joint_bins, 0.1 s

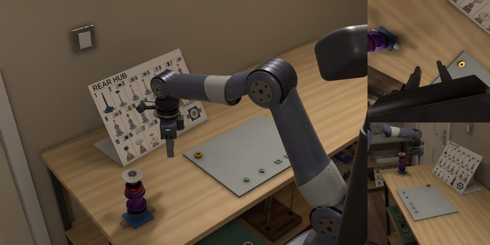R joints -16 39 63 0 79 -38, 569 146 142, 0 0 -100, 81 -59 0, 42. Torso joints 426. Base. Camera -347 741 938, 69 -49 -54, -60 -80 -4

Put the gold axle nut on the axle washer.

136 131 128 128 125 112 98 128 128 128 128
